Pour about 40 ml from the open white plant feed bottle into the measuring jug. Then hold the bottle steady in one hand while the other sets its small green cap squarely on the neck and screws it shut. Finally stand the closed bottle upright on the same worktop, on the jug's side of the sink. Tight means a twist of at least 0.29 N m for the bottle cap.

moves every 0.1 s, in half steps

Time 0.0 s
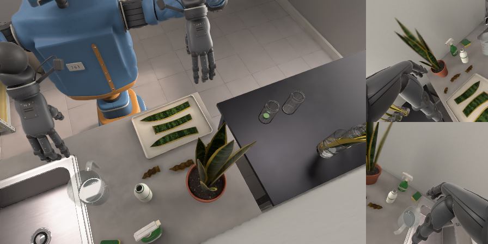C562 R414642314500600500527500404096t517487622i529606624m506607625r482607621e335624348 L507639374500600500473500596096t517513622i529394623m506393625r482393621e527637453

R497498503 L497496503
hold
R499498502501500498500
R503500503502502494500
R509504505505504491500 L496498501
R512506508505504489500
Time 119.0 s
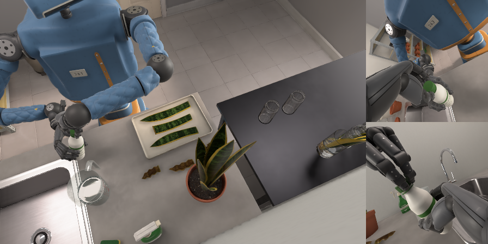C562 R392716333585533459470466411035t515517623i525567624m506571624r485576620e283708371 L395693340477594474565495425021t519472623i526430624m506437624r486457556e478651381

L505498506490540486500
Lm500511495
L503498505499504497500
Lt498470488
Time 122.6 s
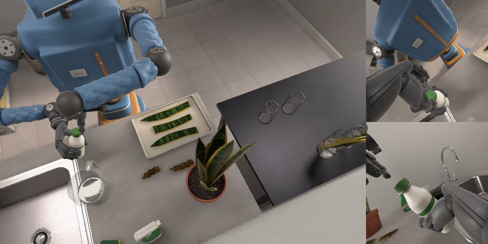C562 R394716334587533463473470409032t517521623i525567624m506570624r485575620e283708371 L406683346481594473545484412059t517491623i527416624m506416624r487460567e477644382

R535496521511482491500 L587468535508468500500e586484546
R544496526514478488500 L593470537510466501500e588492553
R549498530515476486500 L595470538510466501500e585496558
R551498531517474484500t503526493i499484495m500494499r500496500e520516498 L595470538510466501500e579496564
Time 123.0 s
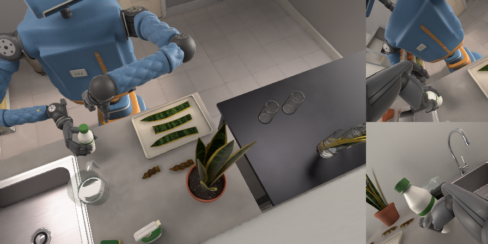C562 R404715340595527482486482403032t517521623i525567624m506570624r485575620e286709369 L426677354487596475566490426059t517491623i527415624m506416624r487460567e497641394

R553498533517474484500e520530508 L593470537510466501500e574498567
R551502532517476486500e524540518 L593472537510466501500e567500569
R549504530514476488500e528542523 L591470537508468500500e560500571
R547514529514480490500e532546527 L584476534509470499500e548502563
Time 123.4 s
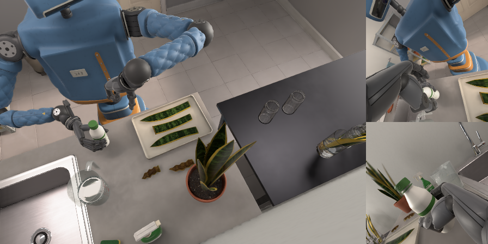C562 R416716347598518503504494400031t517521623i525568624m506570625r485575621e291717373 L447671362492597479583495444059t517491623i527415624m506416624r487460567e512641410

R546522529512482489500e534548532 L569478528509474499500e536502553
R538530524509486492500t502525494i499483495r500495499e534546533 L548484519506482500500
R531534520506490495500e527536527 L529488513502490501500
R521530515503494497500e521524521 L513494506
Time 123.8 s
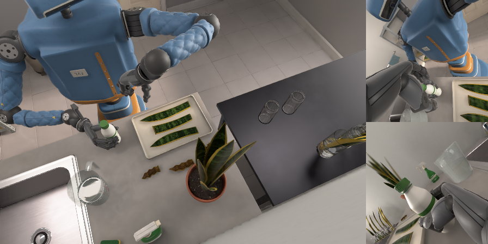C562 R424723352598512513513500401032t516521623i525568624m506570625r485575621e298726379 L456668366494598482589497454059t517491623i527415624m506416624r487460567e518641420

R512522510503498497500e514520521 L503496503501498498500
R504516508e509516519
R501512504e505512516
R497506501e503506509
